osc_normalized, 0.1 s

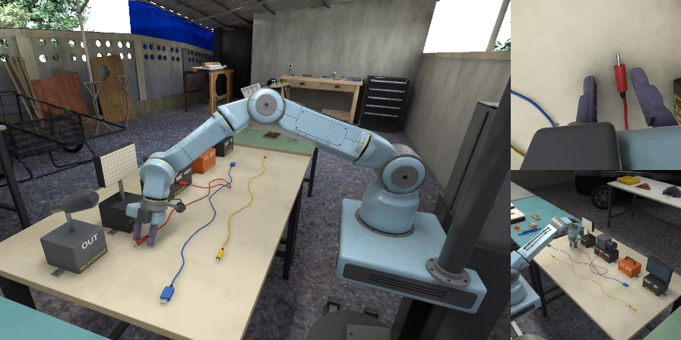R 678 297 17, 4 33 -94, 99 -11 0, 39. Base. Camera 242 806 508, 26 -88 -40, -95 -30 5

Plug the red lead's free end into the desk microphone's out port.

[0.003, 0.005, -0.003, 0.000, 0.000, 0.000, -0.07, 0.000, 0.000, 0.000]
